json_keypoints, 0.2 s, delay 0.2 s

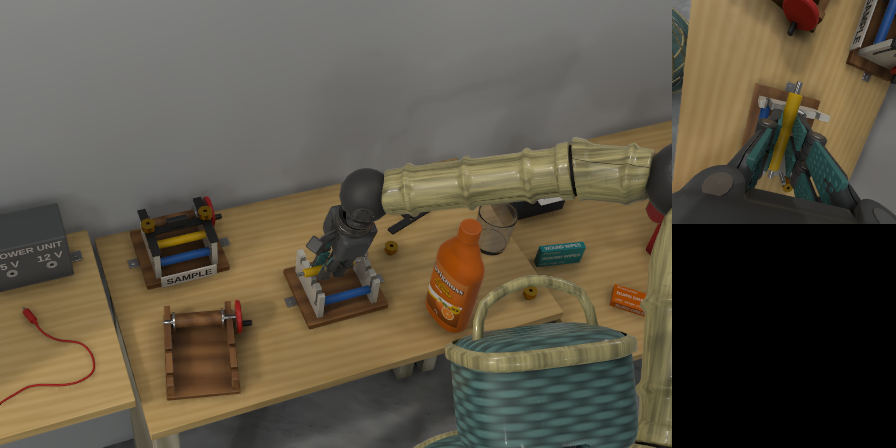R 663 193 124, 17 18 -97, 91 36 22, 15. Camera -385 256 1356, 68 -4 -73, 3 -100 8
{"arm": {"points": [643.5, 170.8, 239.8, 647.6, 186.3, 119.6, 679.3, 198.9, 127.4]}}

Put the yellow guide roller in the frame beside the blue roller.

{"arm": {"points": [664.7, 143.9, 219.7, 668.0, 159.5, 99.8, 695.9, 171.5, 106.1]}}
